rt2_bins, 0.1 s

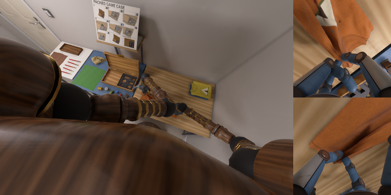R 447 -203 43, 19 0 -98, 98 -2 19, 1, tips 0 -9 179, 146 0 157, 0 11 179, -145 0 159. L 525 176 93, -7 0 -100, -100 2 7, 2, tips 0 9 177, -26 0 114, 1 -13 179, -140 0 160. Base. Head 18 69. Camera 90 14 1128, 34 12 -93, 31 -95 0

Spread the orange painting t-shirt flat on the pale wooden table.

0 124 128 129 128 128 128 255 128 128 128 128 128 128 128 128 128 128 128 128 125 128 129 128 128 128 255 128 128 128 128 128 128 128 128 128 128 128 128 128 128 128 128 128
